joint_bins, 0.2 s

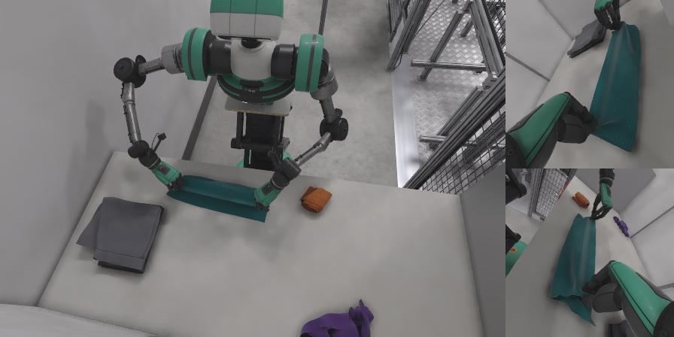R joints 36 78 -52 107 107 -50 -59, 406 -278 904, 3 1 -100, 34 94 2, 0, tips 15 39 125, 22 55 127, 4 51 126, -13 47 122, -28 49 109. L joints 13 25 -21 116 41 -77 -20, 430 94 898, 4 0 -100, -61 79 -2, 0, tips 14 -45 123, 22 -51 126, 2 -50 127, -13 -47 122, -28 -49 110. Torso joints 324. Base. Camera 855 219 1950, -47 -16 -87, -20 98 -8

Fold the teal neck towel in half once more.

128 129 128 127 130 128 126 0 128 128 128 128 128 128 128 128 128 128 128 128 128 128 128 128 128 128 128 128 128 128 0 128 128 128 128 128 128 128 128 128 128 128 128 128 128 128 128 128 128 128
